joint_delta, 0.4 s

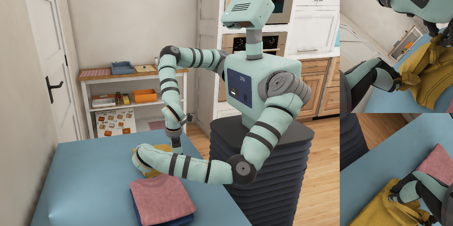R joints 116 13 -114 85 130 -60 9, 409 48 60, 0 -61 -79, 0 79 -61, 1, tips 11 28 106, 18 41 105, 4 43 104. L joints 49 29 -28 73 121 -79 -46, 543 50 61, 2 -43 -90, -3 90 -43, 0, tips 12 -31 104, 18 -41 105, 3 -39 106. Torso joints 217. Base. Camera 639 832 588, -24 -89 -39, -96 27 -2

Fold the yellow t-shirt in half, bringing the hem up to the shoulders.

R478433486423524449505499t505533484i497481490m500492496 L479485518458522491438500t504473487i498519490m502510494 B500500500
